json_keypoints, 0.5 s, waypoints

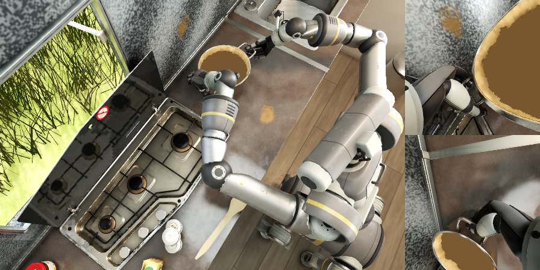R 725 -281 1036, 73 66 -19, 1 -28 -96, 0, tips 13 41 102, 18 44 106, 4 36 103, -10 38 103, -24 42 92. L 798 -33 1019, 18 12 -98, -95 26 -15, 58, tips 12 -1 105, 18 -76 105, 4 -68 105, -11 -71 102, -23 -71 92. Camera 452 424 1933, 22 -29 -93, -83 -56 -2
{"right": {"points": [637.9, -360.6, 1057.9, 725.1, -278.5, 1045.3, 725.3, -284.1, 1026.1], "thumb": [12.8, 41.0, 102.0], "index": [18.1, 43.6, 105.9], "middle": [3.8, 36.0, 102.5], "ring": [-10.5, 38.4, 102.6], "little": [-23.9, 42.0, 91.8]}, "left": {"points": [775.8, -46.7, 1136.4, 760.2, -22.6, 1013.5, 834.9, -42.8, 1025.0], "thumb": [12.1, -1.3, 105.1], "index": [17.8, -75.9, 104.7], "middle": [3.8, -68.2, 104.8], "ring": [-10.9, -71.4, 102.2], "little": [-23.2, -70.5, 91.8]}}

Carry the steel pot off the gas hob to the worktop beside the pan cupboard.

{"right": {"points": [635.2, -377.7, 1028.0, 722.3, -295.5, 1015.3, 722.5, -301.1, 996.1], "thumb": [20.1, 68.3, 84.7], "index": [15.0, 16.6, 90.7], "middle": [3.9, 30.6, 99.6], "little": [-21.6, 37.5, 89.8]}, "left": {"points": [773.3, -63.1, 1107.2, 765.7, -41.2, 985.3, 825.7, -57.2, 994.9], "thumb": [11.8, -38.9, 102.0], "index": [17.0, -53.7, 103.5], "middle": [3.7, -54.0, 102.2], "ring": [-9.7, -62.6, 101.7]}}
